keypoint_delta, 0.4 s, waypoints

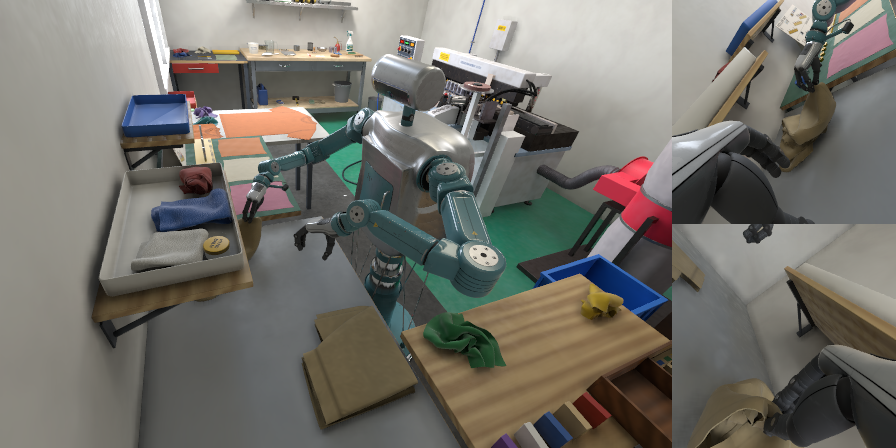R -271 717 966, -27 87 -41, -13 -45 -88, 0, tips 15 35 125, 21 50 125, 4 50 126. L -19 617 699, -17 99 -2, 90 15 -41, 60, tips 15 -9 125, 21 -85 125, 4 -84 125. Base. Camera 860, 4 59 80, 100 -7 0

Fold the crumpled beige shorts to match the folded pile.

R550452505506502501505503501t505537482i498477488m501488493 L500500500496500502504501498t500500500i500500500m500500500 B500500500
